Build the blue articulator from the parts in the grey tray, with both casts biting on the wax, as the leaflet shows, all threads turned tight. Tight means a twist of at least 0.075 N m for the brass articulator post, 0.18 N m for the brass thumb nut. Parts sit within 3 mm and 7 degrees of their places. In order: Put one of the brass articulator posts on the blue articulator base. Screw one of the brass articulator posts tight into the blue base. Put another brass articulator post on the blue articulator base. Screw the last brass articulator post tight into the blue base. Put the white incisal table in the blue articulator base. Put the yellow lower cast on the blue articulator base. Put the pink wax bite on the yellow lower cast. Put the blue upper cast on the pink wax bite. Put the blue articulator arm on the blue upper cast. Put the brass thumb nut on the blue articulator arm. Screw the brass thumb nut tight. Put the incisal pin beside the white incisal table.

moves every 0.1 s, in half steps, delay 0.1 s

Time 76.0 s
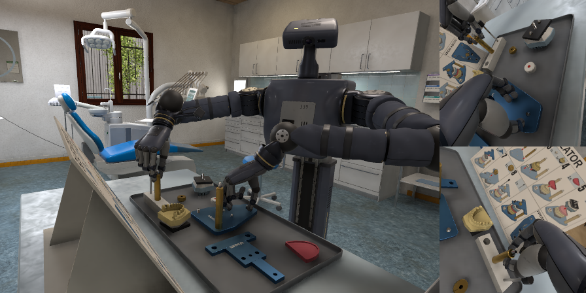C512 R459558427500600500467500406004t515533625i516562626m506543574r490540566l479539559e451525528 L516575420500600500599499483039t515480624i523426625m506427625r490459565l479461558e612525382

Rt501511496i501489496m501500497r500500497l500500497
Rt501512496
Rm500500497r500500497l501500497
Rm500500497r500500497
Rm500500497l501501498
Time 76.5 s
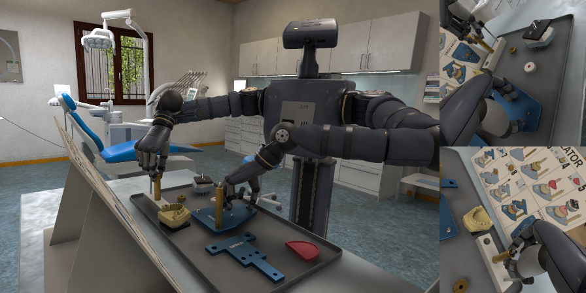C512 R459558427500600500467500406003t515534624i515561625m507544571r490540562l479539556e451525528 L516575420501600500599499483039t515480624i523426625m506427625r490459565l479461558e612525382

Ri502490497m500500497r500500497l500500498
R500498500
R500494500m500500497r500501497l500500498
R499488498 L502506499
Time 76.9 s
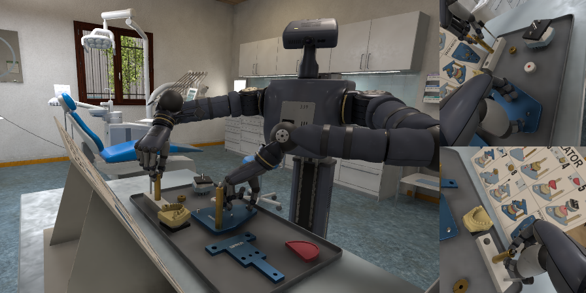C512 R459558427500600500467500406003t515534624i516561625m507544567r490540559l479539553e451525528 L516575420501600500599499483039t515480624i523426625m506427625r490459565l479461558e612525382

R501478498m500500497l500501498 L502508499
R502468499m500500497r499501498e497480497 L502512499
R504460499 L502516499
R507460496m500501499l500501499 L502520499
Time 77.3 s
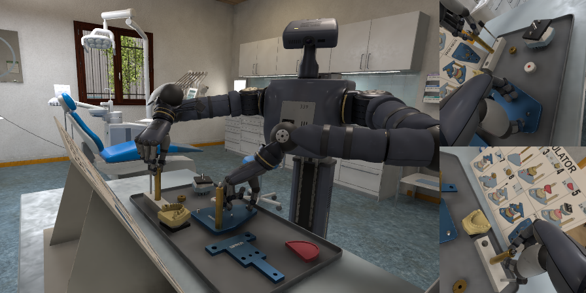C512 R459553427500600500467500406003t515534624i516561625m507544564r490542557l479540551e451523527 L516575420500600500599500483039t515480624i523426625m506427625r490459565l479461558e612525382

R525468486502506499500r500502499
R543476477502512499500 L502522499t500498500
R565488468500518500500 Li501500500r500500499l500500499
R583498463500522500500 Lt501497500m500501500r500500498
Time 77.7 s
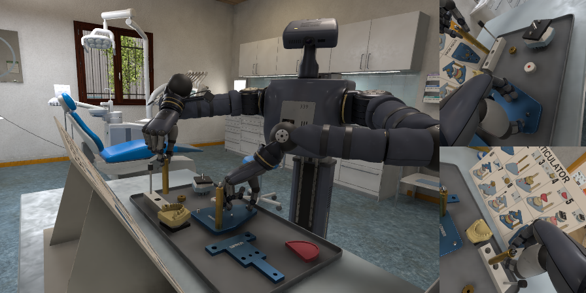C512 R469546423500600500459500409004t515534624i516561625m507545563r490543556l478541551e452520518 L516575421500600500599500483039t515481624i523427625m506426625r490459565l479461558e612525383

R587504461500522500500 Lt501496500i500501500l500499498
R580508461500522500500e524498422 Lr500500498
R562512471500516500500e521496439 Lr500500498l500499498
R540512480500510500500
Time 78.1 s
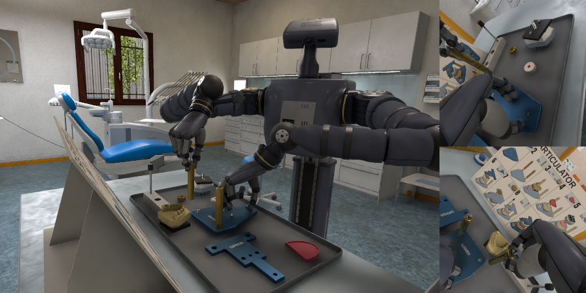C512 R486548416500600500446500416004t515534624i516561625m507545563r490543556l478541551e457520503 L516575421500600500599500483038t515480624i523426625m506427625r490459562l479460556e612525383

R520510490502506499500
R505510494 Lt501497500
Ll500500501
Lt501498500m500499500
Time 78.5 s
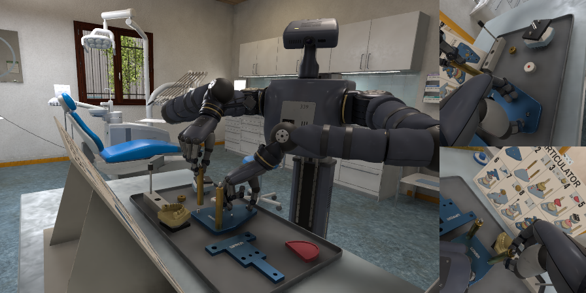C512 R489550415500600501443501418004t515534624i516561625m507545563r490543556l478541551e458520500 L516575421500600500599500483038t515480624i523427625m506428625r490459562l479460555e612525383

Lr500500501
hold
Lt501496500
Lm500501500r499500500
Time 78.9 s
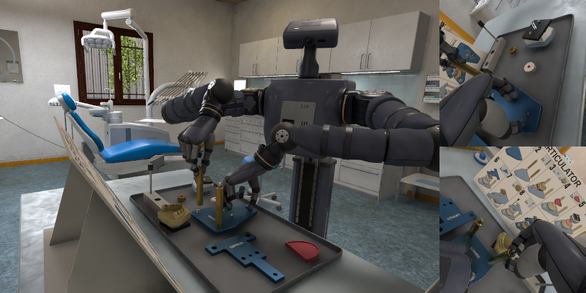C512 R489549415500600501443501418004t515534624i516561625m507545563r490543556l478541551e458520500 L516575421500600500599500483039t515481624i523427625m506427624r491459562l478460556e612525383

Lt501495500r499500499l501500499
R497502497 Lr500499498
hold
Ll500500499
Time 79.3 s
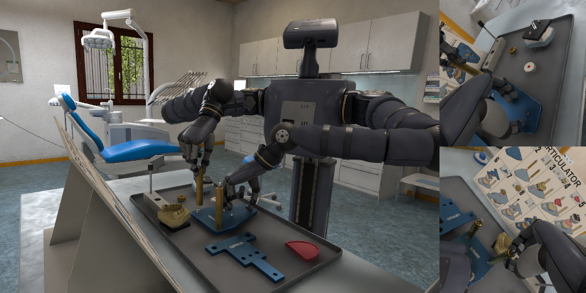C512 R489550415500600501443500418004t515534624i516561625m507545563r490543556l478541551e458520500 L516575421500600500599500483038t515480624i523427625m506428624r490459561l479460555e612525383

L501522498t501496500
Lt501497500m500499500
Lr500501501l500500501
R497502497498500499500
R498504499
R498506501
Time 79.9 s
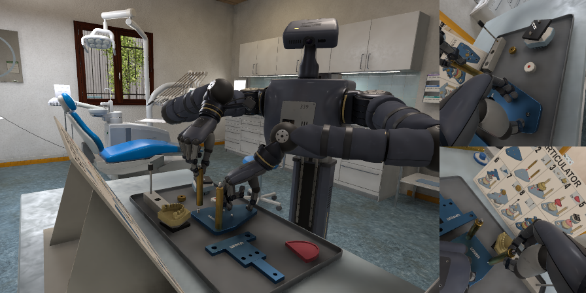C512 R489550415500600500443500418004t515534624i516561625m507545563r490543556l478541551e458521500 L516575421500600500599500483039t515481624i523427625m506427624r490459561l478460556e612525383

R498508499 Lt501496500m500501500
R498512499
R498512499
R498512499 Ll501500499
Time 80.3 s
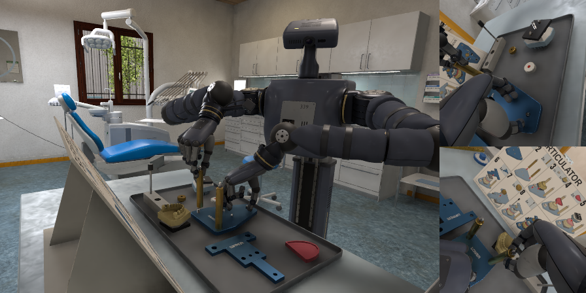C512 R489552415500600500443500418004t515534624i516561625m507545563r490543556l478541551e458522501 L516575421500600500599500483038t515481624i523427625m506428624r490459562l478460556e612525383

R499512498
R500512500
R500514500 Lm500499500
R498514499 Lt500497500l500500501
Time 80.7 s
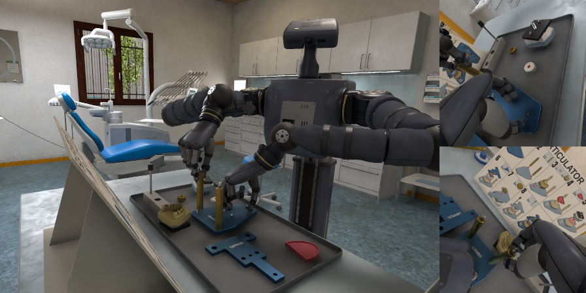C512 R489553415500600499443499418004t515534624i516561625m507545563r490543556l478541551e458523501 L516575421500600500599500483038t515480624i523427625m506428624r490459561l479460555e612525383

R497502497 L497502497
R494502495
hold
R500504500
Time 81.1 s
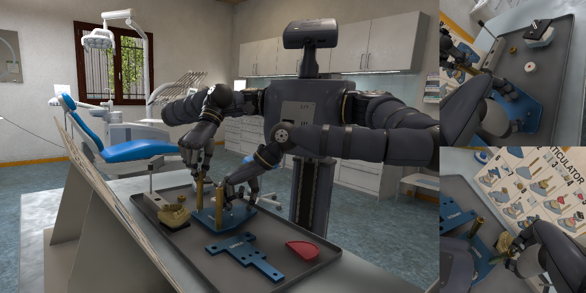C512 R489553415500600499443500418003t516534624i516561625m507545563r490543556l478541551e458523501 L515575420501600500599499483036t515478624i523428625m506427624r490459562l479460556e612525383

Lr500500501
hold
Lt501500500i500499500
R498502499 Lt500501501l500501501
R498498499502500501500 Lm500499501
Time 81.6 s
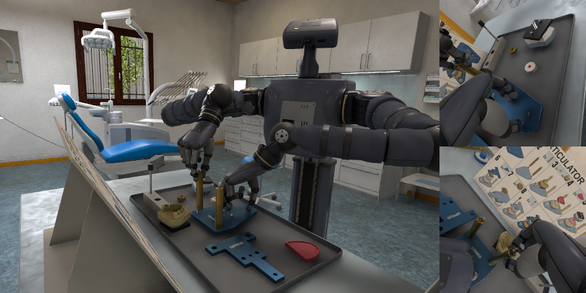C512 R489553415500600499443500418003t516534624i516561625m507545563r490543556l478541551e458523501 L516575420500600500599500483036t515478624i523427625m506427624r491459562l479460556e612525383

R499494498 Lr500500501
R499490498 Lt500503500i501499501r500500502l500500502
R500488500 Lt500504500m500499500
R500490500 Lr500500502
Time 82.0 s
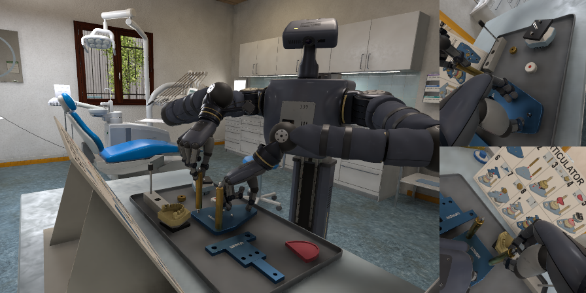C512 R488551414500600500443500418004t516534624i516561625m507545563r490543556l478541551e458521500 L515575420500600500599500483037t515479624i524426625m506426625r491460564l478461558e612525383

R502494499 Lr500500502l500500501
Lt500502500i500499500
hold
hold
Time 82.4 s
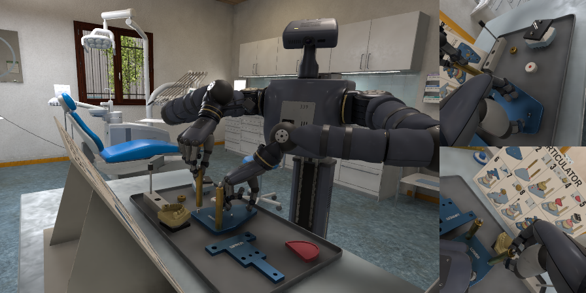C512 R489550414500600500443500418004t516534624i516561625m507545563r490543556l478541551e458521500 L515575420500600500599500483040t515481624i524426625m506426625r491460566l478461559e612525383

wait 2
R501498502
hold
R501498502
hold
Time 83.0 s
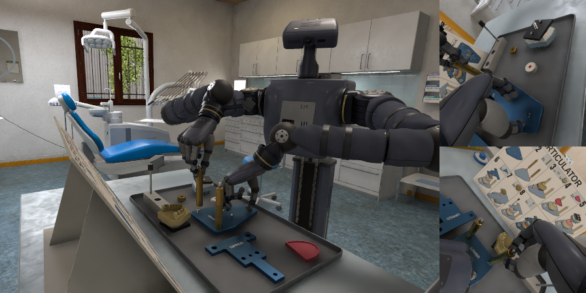C512 R489550415500600500443500418004t516534624i516561625m507545563r490543556l478541551e458521500 L515575420500600500599500483040t515481624i524426625m506425625r491460566l478461559e612525383

Li500498500
R500500500
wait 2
R500502500 Li499499500
R500504500 Lt501501500
R500506500
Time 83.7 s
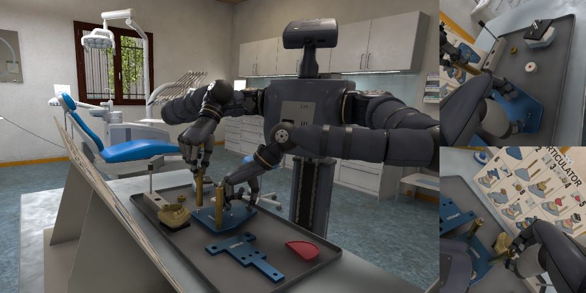C512 R489550415500600500443500418004t516534624i516561625m507545563r490543556l478541551e458521500 L515575420500600500599500483041t515481624i524425625m506425625r491460566l478461559e612525383

R500508500 Li500500501m500501501
R500510500
R500510500
R500510500 Lt500499500i501500500
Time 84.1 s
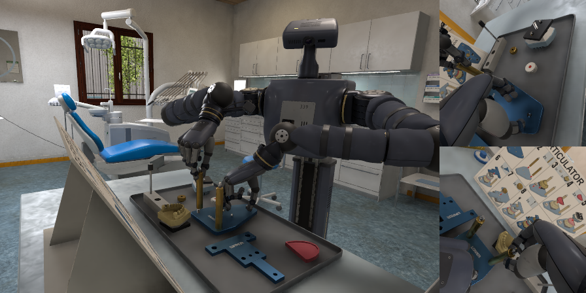C512 R489552415500600500443500418004t516534624i516561625m507545563r490543556l478541551e458522500 L515575420500600500599500483041t516482624i523425626m506426626r491460566l478461559e612525383

R501512502 Lt499499500
R499498498t501510497i501489496l500501500 L500500500500500500500
R498498499
hold
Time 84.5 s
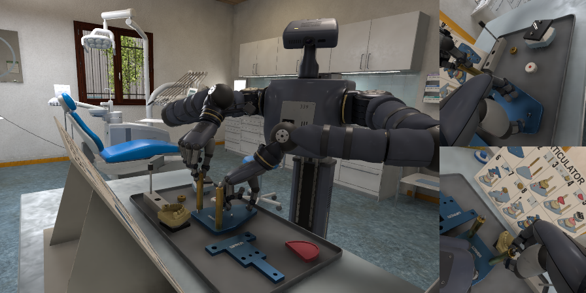C512 R489552415500600500443500418004t516534624i516561625m507545563r490543556l478542550e458523500 L515575420499600500599500483040t515481624i524425626m506426626r491460566l478461559e612525383

R500500500 Lm500499499
hold
hold
R499498498498500499500
R500494500 Li500501499
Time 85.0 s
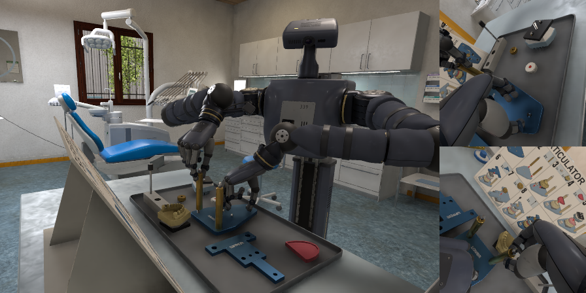C512 R489553415500600500443500418004t516534624i515561625m507545563r490543556l478542551e458523500 L515575420500600500599500483040t515481624i524425626m506426625r491460566l478461559e612525383

R498488501
R500486500
R500488500
R500490500
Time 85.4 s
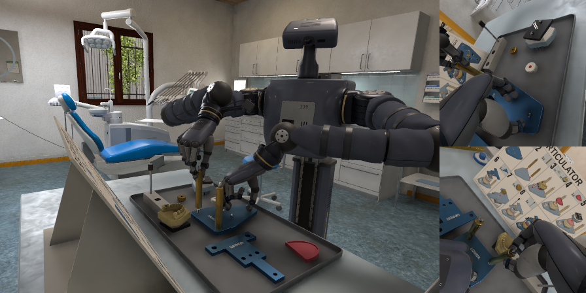C512 R489551414500600499443500418004t516534624i515561625m507545563r490543556l478542551e458522500 L515575420500600500599500483040t515481624i524426625m506426625r491460566l478461559e612525383

hold
hold
R502498501
L500500500
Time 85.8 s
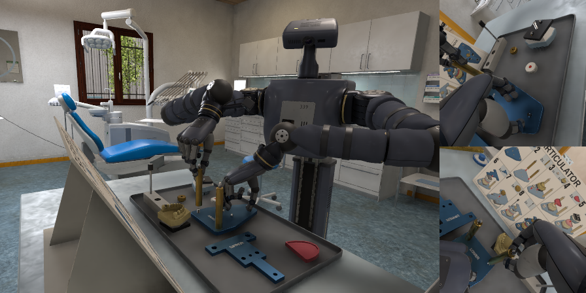C512 R488550414500600499443500418004t516534624i515561625m507545563r490543556l478542551e458522500 L515575420500600500599500483040t515481624i524426625m506426625r491460566l478461559e612525383

hold
hold
hold
R502500501t500510497
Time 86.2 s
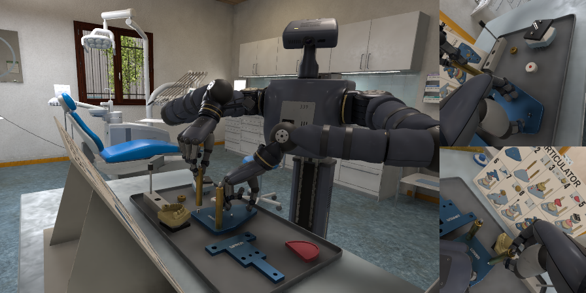C512 R489550414500600499443500418004t516534624i515561625m507545563r490544556l478542551e458521500 L515575420500600500599500483040t515481624i524426625m506426625r491460566l478461559e612525383

R502502501502500501500
R505504503
R506506505500500500500
R506508505
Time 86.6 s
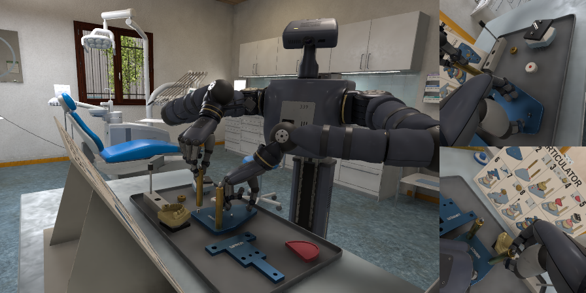C512 R489550415500600500443500418004t515534624i516561625m507545563r490544556l478542551e458522500 L515575420500600500599500483040t515481624i524426625m506426625r491460566l478461559e612525383

R503510503
R502510501
R501510502
R501508502
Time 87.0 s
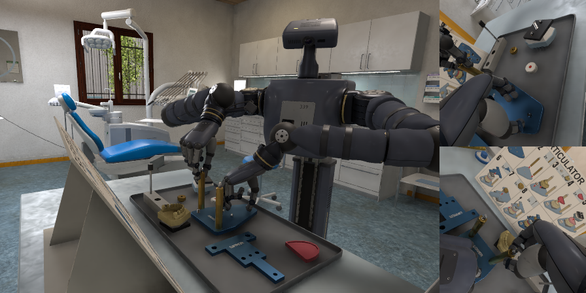C512 R490553415500600500443500418004t515534624i516561625m507545563r490544556l478542551e458523500 L515575420500600500599500483040t515481624i524426625m506426625r491460566l478461559e612525383

R501512502
R499498498
hold
hold
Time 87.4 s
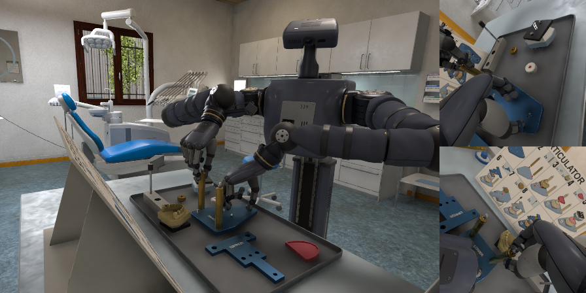C512 R490552415500600500443500418004t515534624i516561625m507545563r490544556l478542551e458523500 L515575420500600500599500483040t515481624i524426625m506426625r491460566l478461559e612525383

hold
hold
R500500500
hold
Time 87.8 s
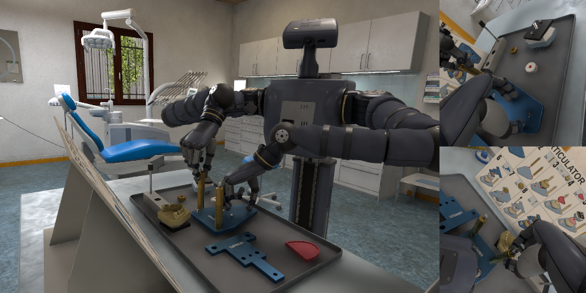C512 R490553415500600500443500418004t515534624i516561625m507545563r490544556l478542551e458523500 L515575420500600500599500483040t515481624i524426625m506426625r491460566l478461559e612525383

R502496499
R502492499
R500488500
R500486500
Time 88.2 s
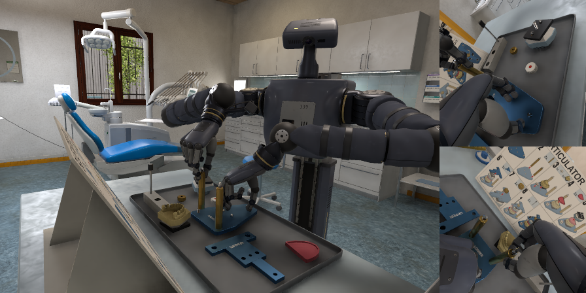C512 R490552415500600500443500418004t515534624i516561625m507545563r490543556l478542551e458523500 L515575420500600500599500483040t515481624i524426625m506426625r491460566l478461559e612525383

R500488500
R500490500
hold
hold
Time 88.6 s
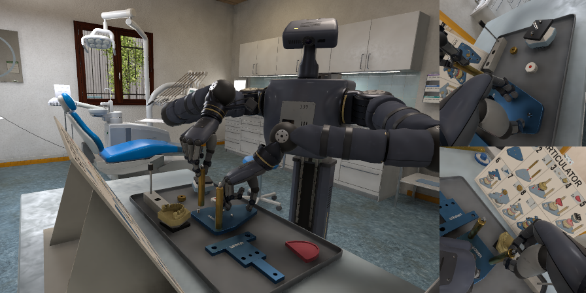C512 R490550415500600500443500418004t515534624i516561625m507545563r490544556l478542551e458522500 L515575420500600500599500483040t515481624i524426625m506426625r491460566l478461559e612525383

hold
hold
R500500500
R501502502
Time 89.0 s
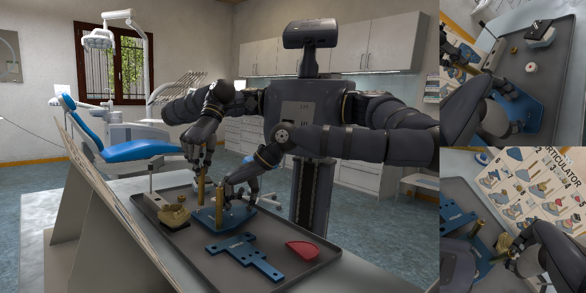C512 R490550415500600500443500418004t515534624i516561625m507545563r490544556l478542551e458522500 L515575420500600500599500483040t515481624i524426625m506426625r491460566l478461559e612525383

R501504502
R501506502
R501508502
R501510502
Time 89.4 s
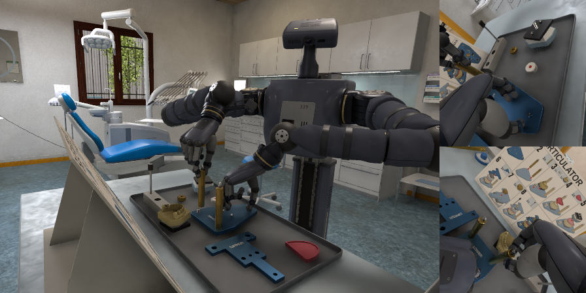C512 R490551415500600500443500418004t515534624i516561625m507545563r490544556l478542551e458523500 L515575420500600500599500483040t515481624i524426625m506426625r491460566l478461559e612525383

R498510501
R498510501
R501510502t499511497
R501512502
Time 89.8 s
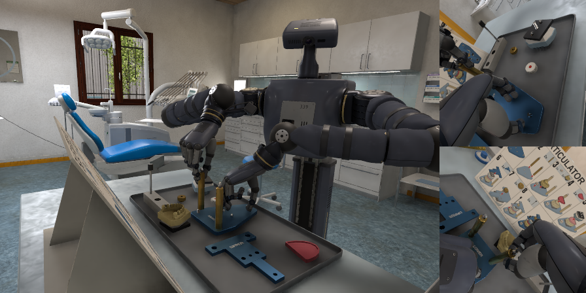C512 R490553415500600500443500418004t515534624i516560625m507545563r490544556l478542551e458524501 L515575420500600500599500483040t515481624i524426625m506426625r491460566l478461559e612525383

R499498498
hold
hold
hold
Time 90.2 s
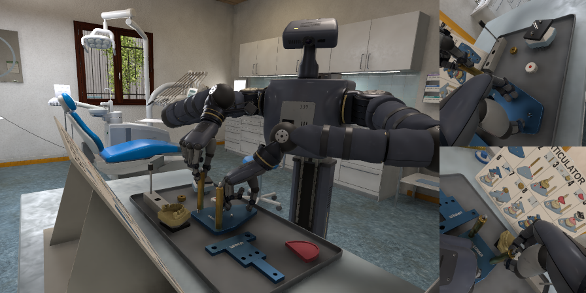C512 R490553415500600500443500418004t514534624i516560625m507545563r490544556l478542551e458524500 L515575420500600500599500483040t515481624i524426625m506426625r491460566l478461559e612525383

hold
hold
R502498499
R502494499
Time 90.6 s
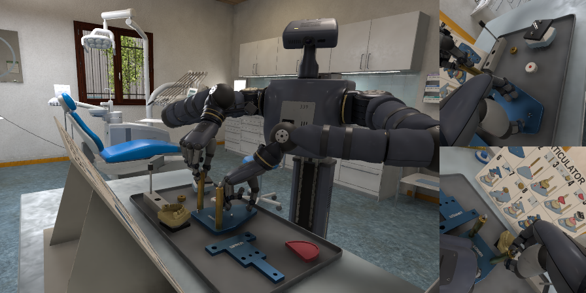C512 R490553415500600500443500418004t514534624i516560625m507545563r490544556l478542551e458524500 L515575420500600500599500483040t515481624i524426625m506426625r491460566l478461559e612525383

R502488499t502511496i502490497
R500484500
R500486500
R500490500
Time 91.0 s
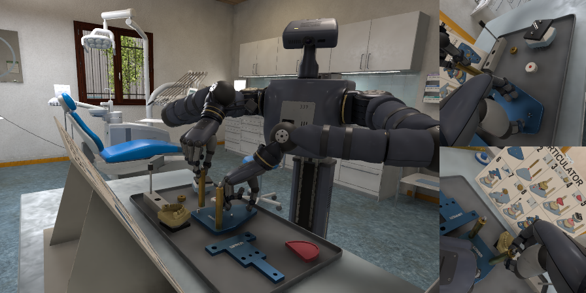C512 R490550415500600500443500418004t514534624i516561625m507545563r490544556l478542551e458522500 L515575420500600500599500483040t515481624i524426625m506426625r491460566l478461559e612525383

hold
hold
hold
hold
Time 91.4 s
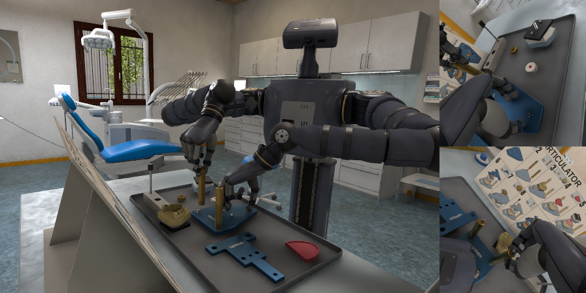C512 R490550415500600500443500418004t514534624i516561625m507545563r490544556l478542551e458522499 L515575420500600500599500483040t515481624i524426625m506426625r491460566l478461559e612525383

R498498501
R496500499
R495500497
R493502498
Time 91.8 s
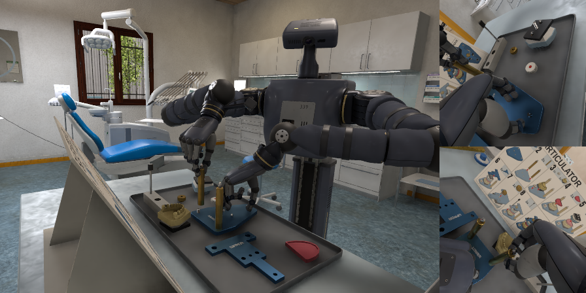C512 R490550415500600500443500418004t514534624i516561625m507545563r490544556l478542551e458522500 L515575420500600500599500483040t515481624i524426625m506426625r491460566l478461559e612525383

R493502498
R496504499t503511497i501490497
R498504501
R498502501
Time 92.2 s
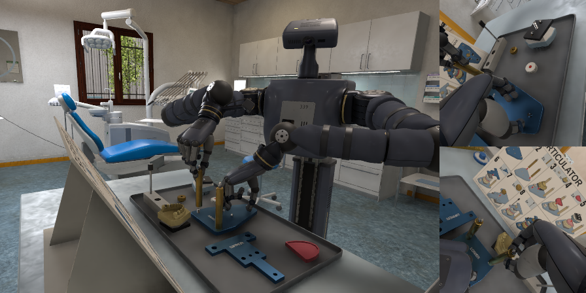C512 R488551414500600500443500418004t516534624i516561625m507545563r490544556l478542551e458523500 L515575420500600500599500483040t515481624i524426625m506426625r491460566l478461559e612525383

R500500500498500501500
R500500500
Rt500510497
hold
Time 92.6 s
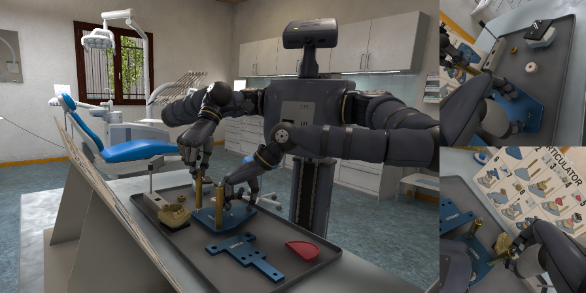C512 R488551414500600499443499418004t516534624i516561625m507545563r490544556l478542551e458523500 L515575420500600500599500483040t515481624i524426625m506426625r491460566l478461559e612525383

hold
hold
R500500500502500499500
hold
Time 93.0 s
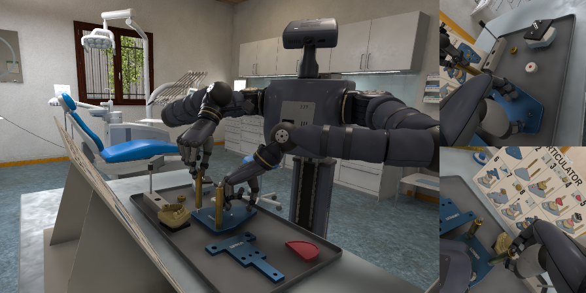C512 R488551414500600500443500418004t516534624i516561625m507545563r490544556l478542551e458523500 L515575420500600500599500483040t515481624i524426625m506426625r491460566l478461559e612525383

R500500500
R500500500
R498504501
R498506501
